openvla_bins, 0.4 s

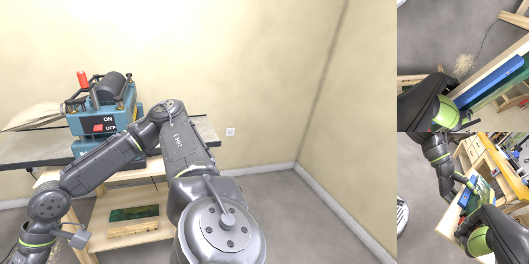R -325 353 391, -2 86 50, -43 45 -78, 0, tips 13 43 121, 24 48 124, 4 50 126, -10 41 60, -22 40 54. L -379 425 282, -90 -31 32, 10 -84 -53, 30, tips 16 -28 124, 20 -73 126, 4 -73 126, -12 -73 122, -27 -69 110. Base. Head -80 30. Camera 1435, 0 -86 -50

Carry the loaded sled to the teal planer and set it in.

128 128 128 128 128 128 0 128 128 128 128 128 128 128 128 128 128 128 128 128 128 128 128 128 128 128 128 128 41 128 128 128 128 128 128 128 128 128 128 128 128 128 129 127 124 113 126 128 128
